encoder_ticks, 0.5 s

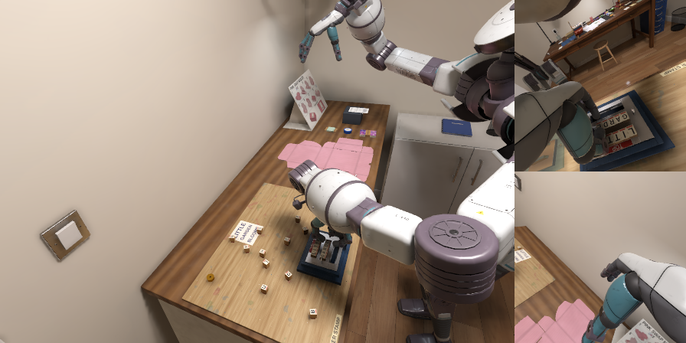R joints 115 60 -47 115 -101 107 -134, 620 -311 1375, 0 0 -100, 100 0 0, 119, tips 21 -14 152, 30 130 154, 6 130 155. L joints 106 49 -96 106 102 -103 -130, 578 257 909, 13 5 -99, 98 -16 12, 10, tips 24 -37 133, 26 -80 136, 9 -54 91. Torso joints 474. Base. Camera 642 915 1644, 19 -81 -56, -98 -18 -8
3353,2735,1516,3354,895,3261,525,119,21,-14,152,30,130,154,6,130,155,3249,2610,952,3250,3204,881,570,10,24,-37,133,26,-80,136,9,-54,91,474,0,0,2048

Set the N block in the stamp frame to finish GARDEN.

3354,2734,1516,3353,895,3261,525,119,21,-14,152,30,130,154,6,130,155,3270,2612,954,3240,3238,882,607,10,24,-37,133,26,-80,135,9,-55,92,474,0,0,2048
